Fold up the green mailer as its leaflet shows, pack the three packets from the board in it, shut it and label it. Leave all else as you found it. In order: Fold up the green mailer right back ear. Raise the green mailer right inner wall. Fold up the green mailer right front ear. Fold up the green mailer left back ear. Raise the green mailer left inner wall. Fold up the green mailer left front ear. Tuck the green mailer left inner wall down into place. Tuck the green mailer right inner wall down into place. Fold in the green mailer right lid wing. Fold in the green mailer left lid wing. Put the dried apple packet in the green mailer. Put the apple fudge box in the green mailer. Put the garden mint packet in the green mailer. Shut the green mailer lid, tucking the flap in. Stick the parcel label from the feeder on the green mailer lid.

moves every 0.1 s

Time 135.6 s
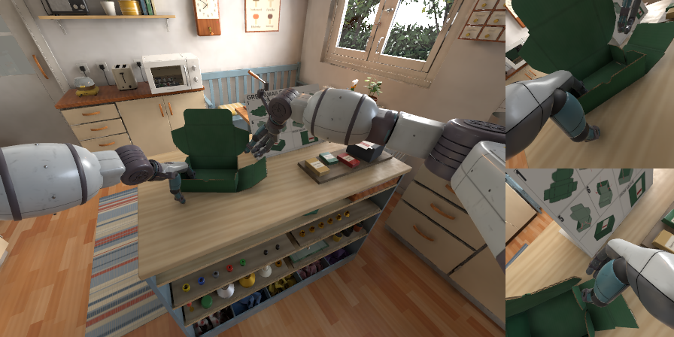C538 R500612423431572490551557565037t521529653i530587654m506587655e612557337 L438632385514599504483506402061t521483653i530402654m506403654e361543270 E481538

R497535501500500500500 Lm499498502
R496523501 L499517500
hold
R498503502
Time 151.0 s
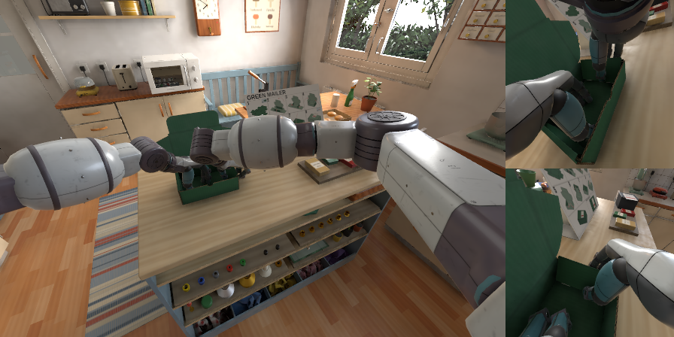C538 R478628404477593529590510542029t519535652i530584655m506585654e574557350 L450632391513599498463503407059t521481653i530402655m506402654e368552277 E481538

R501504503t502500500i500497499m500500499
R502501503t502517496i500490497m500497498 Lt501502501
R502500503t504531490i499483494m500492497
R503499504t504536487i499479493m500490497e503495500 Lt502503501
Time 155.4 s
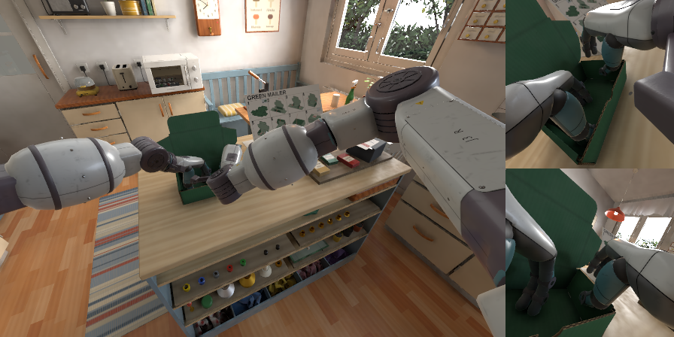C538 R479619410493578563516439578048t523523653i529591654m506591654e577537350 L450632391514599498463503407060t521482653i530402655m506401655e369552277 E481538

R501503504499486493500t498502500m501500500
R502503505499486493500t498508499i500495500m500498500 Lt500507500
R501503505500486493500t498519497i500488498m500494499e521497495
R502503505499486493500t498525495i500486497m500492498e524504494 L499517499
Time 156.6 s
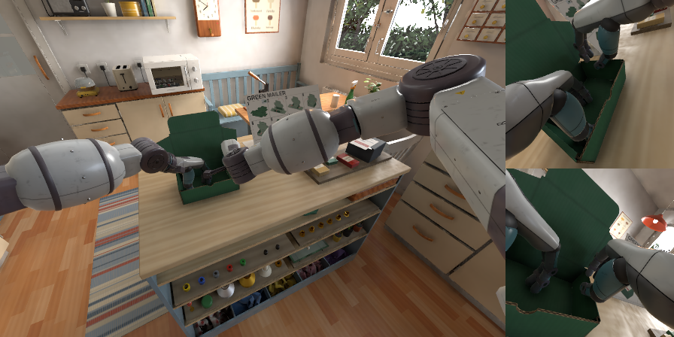C537 R478618411493589545482454587023t529539652i529581653m506584654e589532348 L450632392514599499463504407058t521480653i530402655m506402655e368553278 E481538

R502520509488503495500t490488502i501504502m500500501 Lt501510501
Rt489490501
R505521507495500498500t491493500i501505502 Lt501511501
R505521507t490494500i501505503 Lt501512501
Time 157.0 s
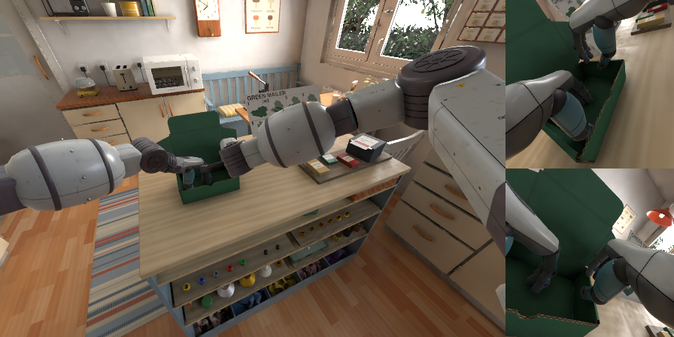C537 R477618411495591541483459590029t525533653i530581653m506584655e587528348 L450632391514599499463504407058t521480653i530402655m506402655e368553278 E481538

Ri501506503
Rt489495500i501507503
Rt488495500i501508503 Lt502512500
R504523508494500497500i501508503
R504524508492500496500t487496500i501509503
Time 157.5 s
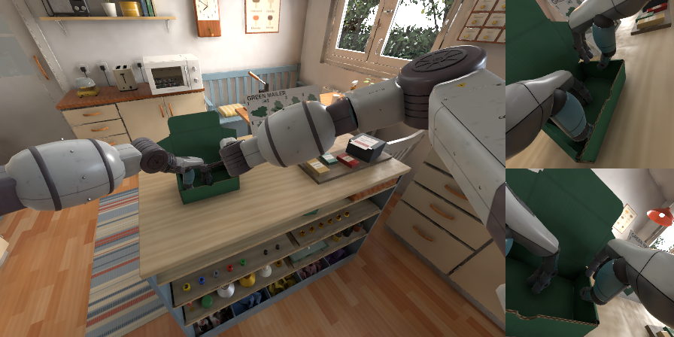C537 R477618411495592540483460590030t524531654i529580654m506584655e587528348 L450632392514599499463504407058t521481653i530402655m506402655e368553278 E481538

Rt487496499i501510503 Lt502513501
Rt487497499
R505526508495500497500t487497498i502511502
Rt487498498
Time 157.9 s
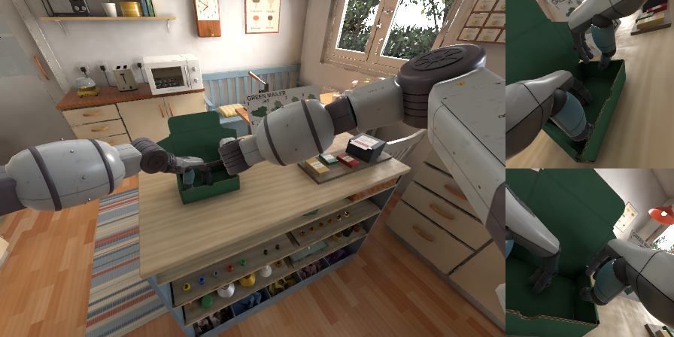C537 R477618411496592538483461591032t523531654i529583655m506584655e586528348 L450632392514599499463505407058t521480653i530402655m506402655e368553278 E481538

Rt487498499i502509502 Lt503514500
R506521508t493500500i501498500 Lt502514500
R506521508496500498500t499507499i500490498m500498499
R506520507500503499500t501513497i500486496m500497498
R506518505504506502500t500512497i499487497 Lt501514501
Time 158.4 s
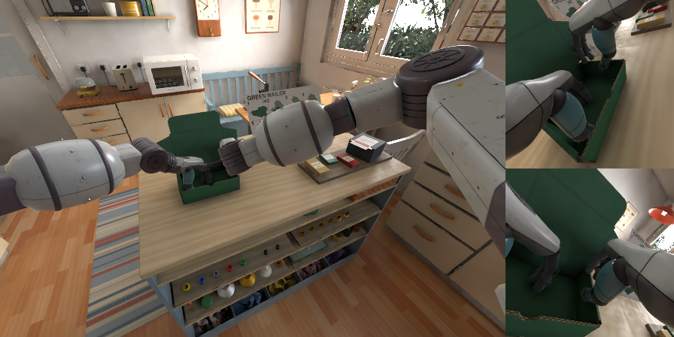C537 R477619411496592538483461591035t522531653i531590655m506583654e586529348 L450632392514599499463504407059t522481653i530402655m506402655e368553278 E481538

R505515503506507503500t499507499i499490499m500500499e494514503
R505512501507508504500t498495501i498495499m500504501e493512503
R505509500507509504500t498489502i498499500m500506502
R504506500508509504500i498498500 Lt499512500
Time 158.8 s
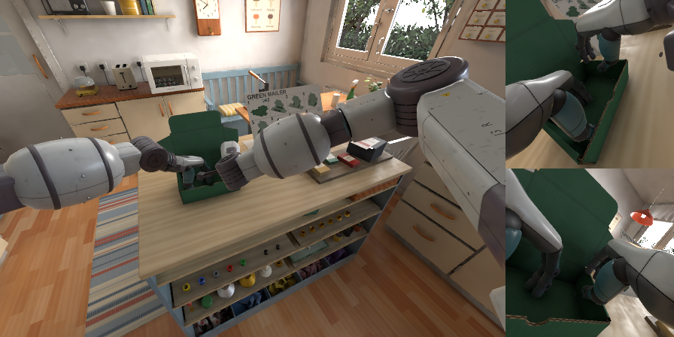C538 R478619410494586550494449586028t522537652i531587655m506583653e584533348 L451631391514599498463504407061t523483653i530402655m506402655e369552277 E481538

R501503500510508504500t499489501i498503500m500505501
R500501500512507505500t498494500i498502500m500501500
R502500501508508506500t498492500i499506500m500504500e490511502 Lt498510501
R503502501502510506500t498496500i500501500m500501500 Lt498509501
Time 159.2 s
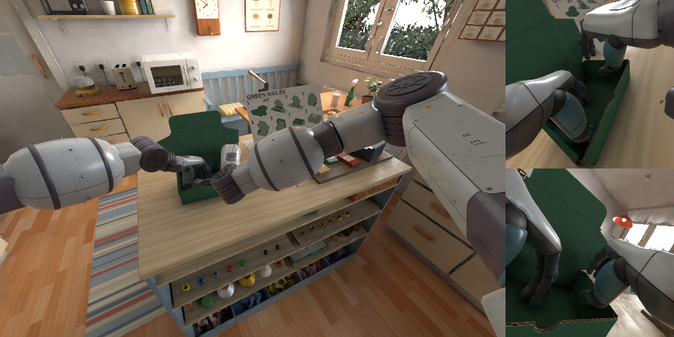C538 R478619409493577563509437578043t523525653i529589655m506589655e581539349 L450631391514599498463504407062t523485653i530402655m506402655e368552277 E481538

R503501502499511506500t497494500i501504500m500504500 Lt497508501
R503504501498510506500t497497500i501501500m500502500 Lt497507500
R503504501498511507500i500502500
R504506500498511508500t498500500i500499500
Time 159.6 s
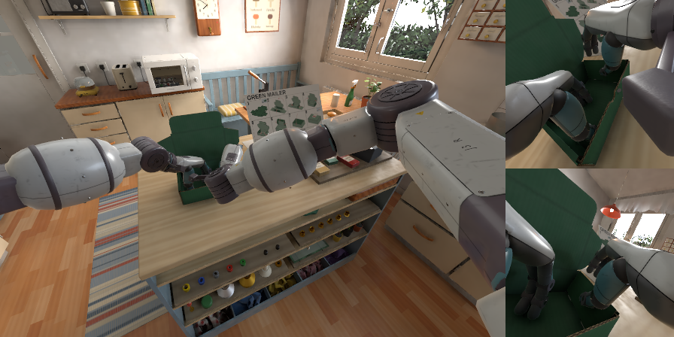C538 R479619409495578562526441576051t522520653i530592655m506592655e579543350 L450632391514599498463503407061t523484653i530402655m506402655e369552277 E481538

R503507499499512509500t498502500e494512501 Lt497507500
R504506500499512510500t499502500i500498500m500498500e494511501 Lt496507500
R502507500498511510500t500505500i500498500m500497500
R502508500496511509500t501508499i500495499m500497499 Lt496506500
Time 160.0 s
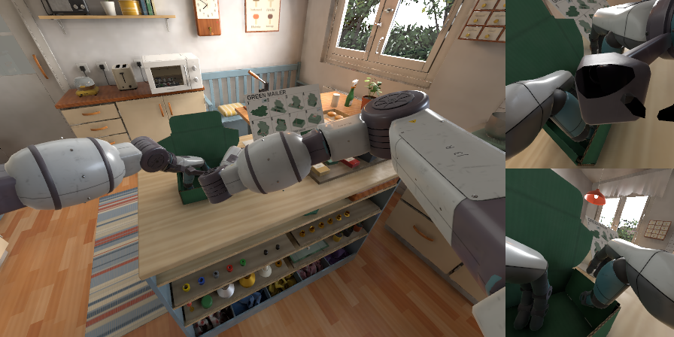C538 R481620408493579561547448572046t521523653i530590655m506590655e577548350 L451632391514599498464503407061t522483653i530402655m506401655e369552277 E481538

R502507500496511509500t501519497i500488498m500494498
R501508499496510509500t501522495i500487497m500493498 Lt496506500
R501508500496510510500t502527492i500485496m500492498
R502508500495511510500t501521493i500490497m500494498e498509499 Lt496505500
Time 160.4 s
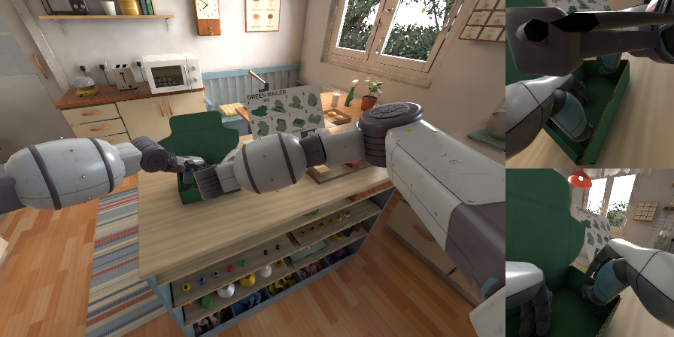C538 R482623407491581558563460566019t524540650i530576652m506582653e577554349 L451632391514599498464504407061t522483653i530402655m506401655e368552277 E481538

R501506501492511510500i500492498
R500505501489511510500t500518495i500488497m500493499 Lt495505501
R500506501487511510500t499515496
R500507501487511510500t498512497m500495500 Lt495504501
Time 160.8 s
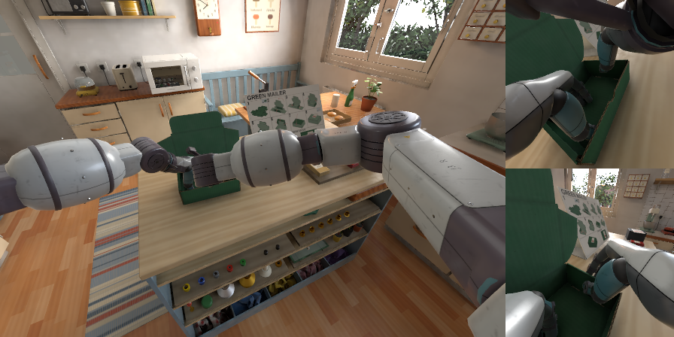C538 R482624406488586550576476560009t525546649i530574652m506576651e576558349 L451632391514599498464504407061t522483653i530402655m506401655e369552277 E481538

R499508501486511510500t497507498i499492498m500498501e501507499
R499509500486511511500t497502500i499495500m500500501e502506499 Lt495505500
R499511500486510511500t499500500i500499500m500501500
R499511500487509510500m500500499
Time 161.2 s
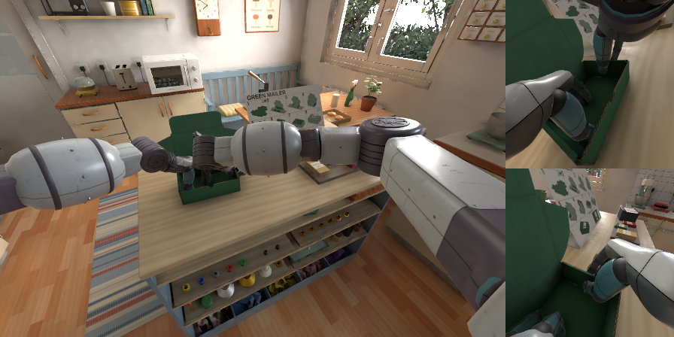C538 R481626405480592535588501547007t524547650i530574653m506574652e577560349 L450632391514599498464503407061t522483654i530402655m506401655e368552277 E481538

R496509500491506506500t501501500 Lt495504500
R494510499t497491503i500505502m500505503
R494509500t498504500i499497500m500501502
R497506502t500519494i499486496m500495499
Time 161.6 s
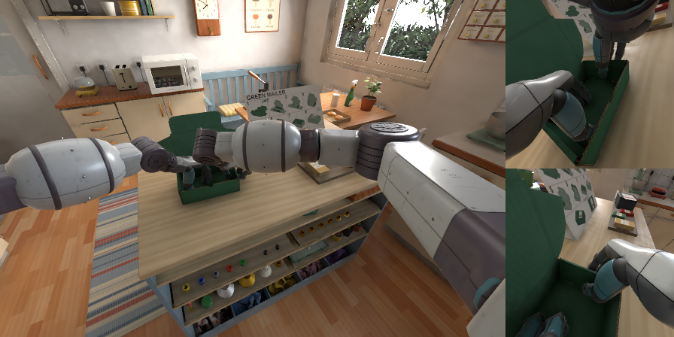C538 R480629404477593529590510542016t523542652i530579654m506578654e576563348 L450632391514599498464503407061t521483653i530402655m506401655e368552277 E481538

R500503503t503532486i499477491m500488495
R500502503t503525489
R500500503t503524490i500479492m501489496 Lt496503500
hold
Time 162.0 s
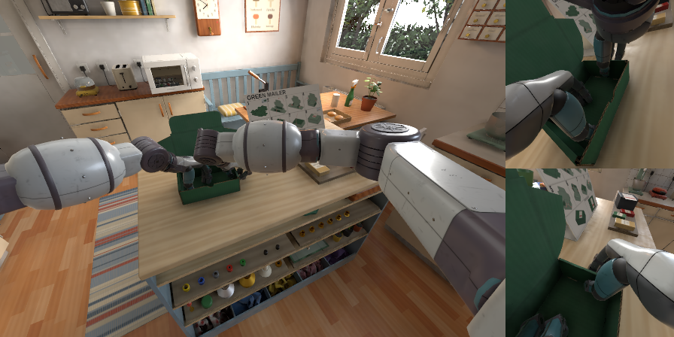C538 R481629404477593529590509542004t523550650i529574653m506574652e577563348 L451632391514599498464503407061t521483653i530402655m506402655e368552277 E481538

Rt504525489i500479492m501489496
R499500502t504526488i499478492m500489496 Lt495503500
hold
R499500502 Lt495502500
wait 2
R501503503
R504505504t504525489i500481492 Lm500501500
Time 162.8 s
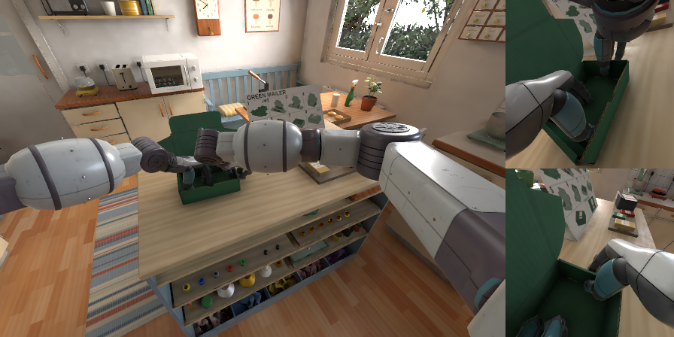C538 R481629404477593529590509542003t523549651i529573654m505573653e577563348 L451632391514599498464503407061t521483653i530402655m506401655e368552277 E481538

R505506504t504521491i500484493m501492496 Lm500501499
R506505505t503515495i500489496m501495498 Lt495502500
R507505507t501506498i500497499m500499499
R508505508t500501499i500502500m499502500 Lm500499501
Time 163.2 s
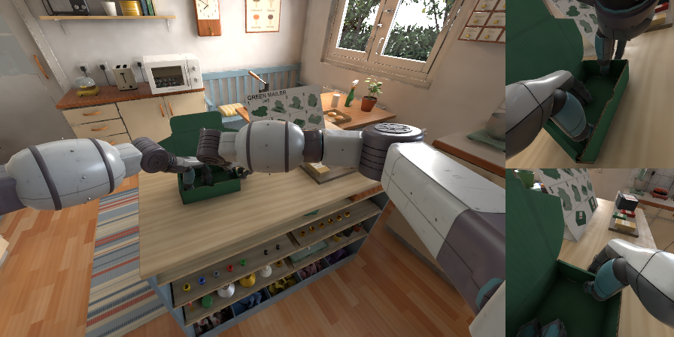C538 R483629405477593529590510543005t523545652i530571653m506571652e579563348 L451632391514599498464503407058t522481653i530402655m506402654e369552278 E481538

R509505508t500502499i500503501
R508505507500500500500i500504501m500503501
R505504506504497497500t501507498i500503500m500502500e503495501
R502503506509494493500i500503500m500503500e501494501
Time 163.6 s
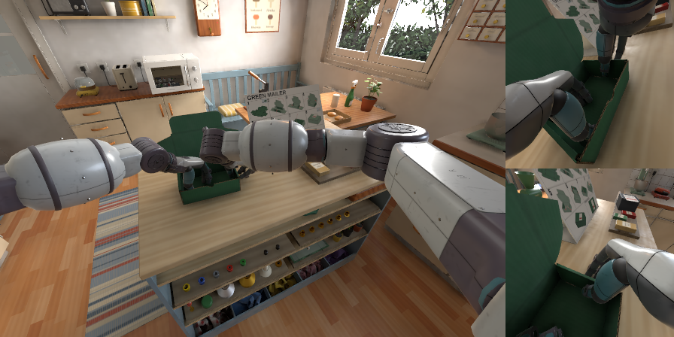C538 R484628406476593529590510543017t521537653i530574654m505574653e581562348 L451632391514599498464504407059t522481653i530402655m506402654e368552277 E481538

R501502505512492491500t502505498i500506501m500506501e499494501 Lt495503500
R500501505513491491500t502504498e499494501
R500501505513491492500
R500500505513491492500t502505499i500502500m500502501 Lt495503500m500499500
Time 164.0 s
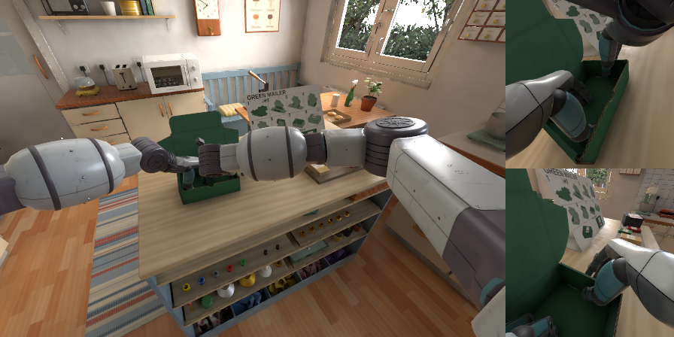C538 R484627407482588544583489555027t520533653i530580655m505580654e580559348 L451632391514599498464504407059t522482653i530402655m506402654e368552277 E481538

R499500504512491492500t503506499
R499500504512491491500
R499500504513491491500t503508499m500501500 Lt495503501m500498500
R499500504513491492500i500501500e499494501
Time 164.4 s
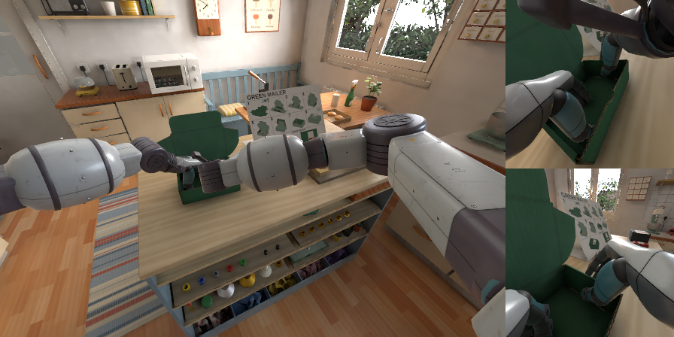C538 R484626408485582555574473561029t521531653i530581655m505581655e580558348 L451632391514599498464504407060t522482653i530402655m506402654e368552277 E481538

R499500504513491492500t502509499m500501500e499493501 Lt495502501
R499500504512491492500t502508498i500502500m500503500e500493501 Lm500500501
R499500505509490490500t501507498i500503500m500503500 Lm500501500
R499498507505490489500t501508498i500502500 Lt495503500
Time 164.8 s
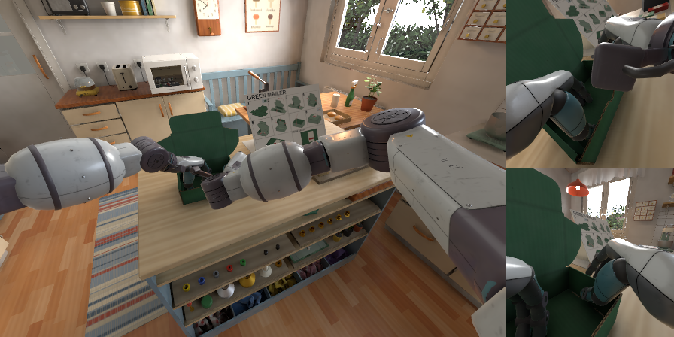C538 R483624409486573567560452565033t523530653i530583655m505584654e579555349 L451632391514599498464503407060t522482653i530402655m506401655e368552277 E481538

R499496508503490489500t500505499i500504500m500504500
R499497508502490489500t499507498i500502500m500502500
R499496508502490488500t499504498i500505500m500505500e502482501
R499496508502490488500t498507498i500501500m500501500
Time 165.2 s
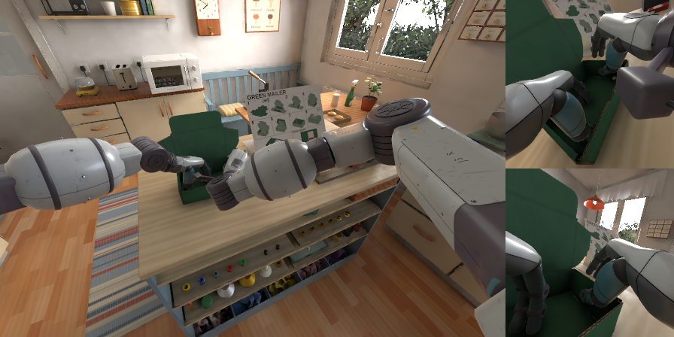C538 R482622410488573568542442570041t523526653i530587655m505587655e580550349 L451632391514599498464503407060t522482653i530402655m506402654e368552277 E481538

R498497508502489489500t498505499i500504500m500504500
R498499507501488489500t497507499i500502500m500502500
R498499507501488490500t497504499i500504500m500504500 Lt494503500
R498500506501488490500t497507498i500501500m500501500e509486498
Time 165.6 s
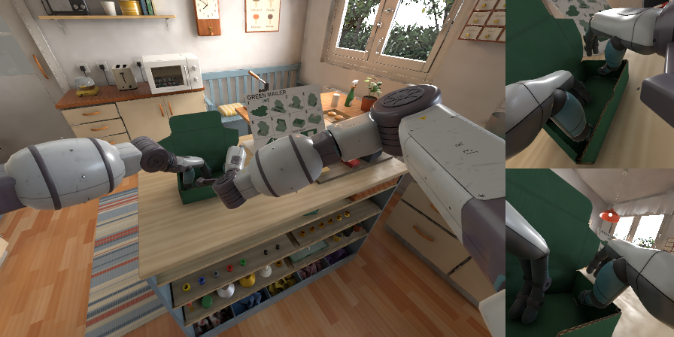C538 R481620411488573568524436573047t523523653i530590655m505590655e582544349 L451632391514599498464503407060t522482653i530402655m506402654e369552277 E481538

R499502505501487491500t496508498e512487497
R500503504501486492500t497507499i500498500m500498500e516492496
R502504504501486493500t498505500e520497495
R502504504501488493500t498513499i500493499m501496499e522503494
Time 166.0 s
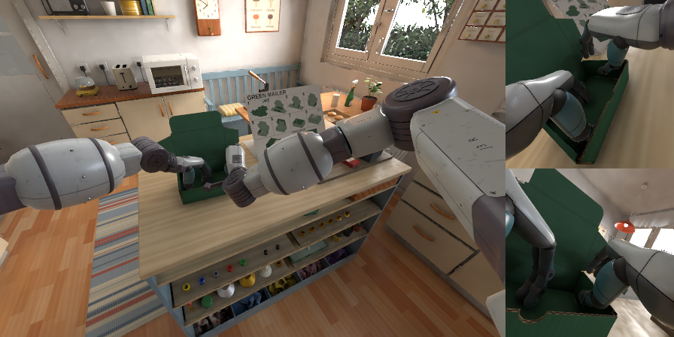C538 R479620412484573567500433574046t525523653i530590655m505590655e587541348 L451632391514599498464503407059t521481653i530402655m506402654e369552277 E481538

R502504504501492495500t498522496i500487497m501493498e514503496
Rt497526495i500486497m500493498 Lt495504501
Rt494499500i500506501m500503501
Rt491491501i500509502
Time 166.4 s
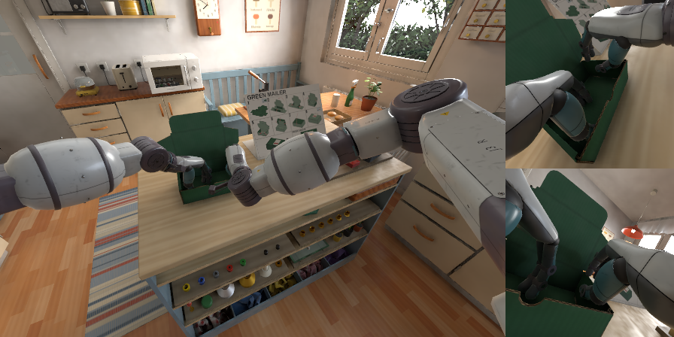C538 R479620411482573566493432573026t528536652i530581653m506584653e590542347 L451631391514599498464503407058t521480653i530402655m506402654e368552277 E481538

Rt490490501i500510502m500504501
R504505504499503501500t489490500m500502500 Lt494506500
R505506504498506502500t488492500i500498500m500499500
R505507504496505500500t487493500 Lt494507500
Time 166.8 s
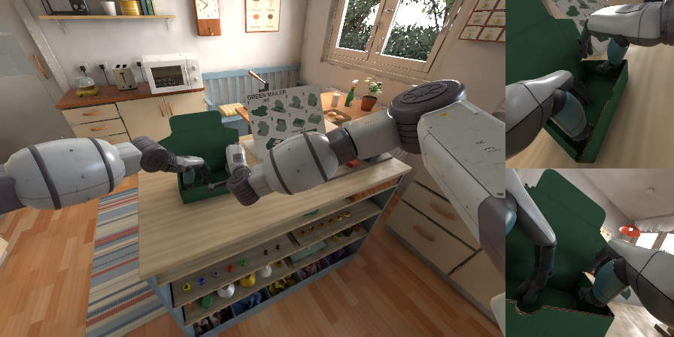C538 R479619412483573567498432573040t527529653i530591655m506589654e590542347 L451631391514599498464503407058t521480653i530402655m506402654e369552277 E481538

R504509504493502497500t490497500
R504510505491501496500t494500500i500497499
R504511505490500496500t495508499i500493498m500497499e502491499 Lt494508500
R504512505489501496500t496514497i500489497m500495498e499490500
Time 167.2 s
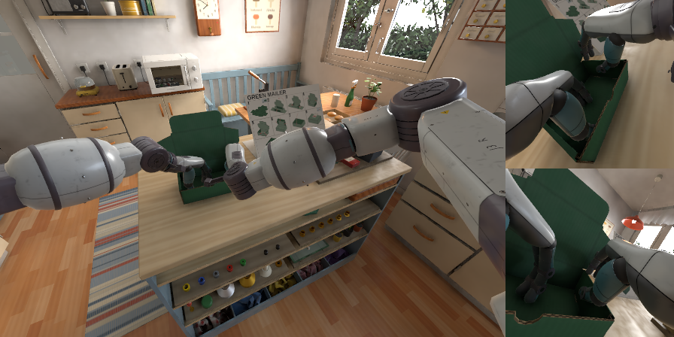C538 R479621413487580559497440580035t528532652i530588654m506587654e589541348 L451632391514599498464503407058t521480653i530402655m506402654e369552278 E481538

R503514505488501496500t495508498i500491498m500497499e496491501 Lt494509500
R503517505489502495500t494503499i500494499m500501500
R503519506490502496500t494498500i499495500m500503501
R503520506492502497500m500502501 Lt496511500
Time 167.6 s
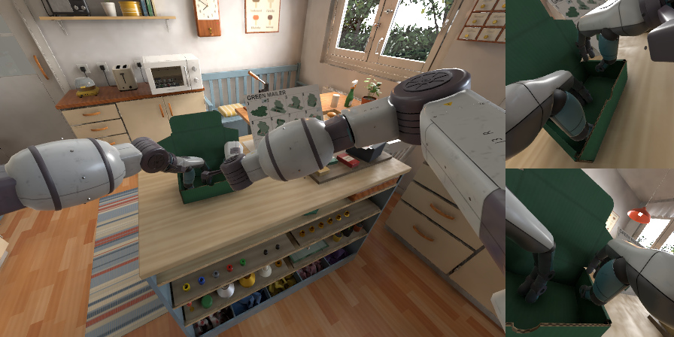C537 R479620413490585552497448585032t528535652i531589654m506585653e588537349 L451631391514599499464504407057t520480653i530402655m506402654e368552278 E481538

R504520506493501497500
hold
Lt496512500
R504521506
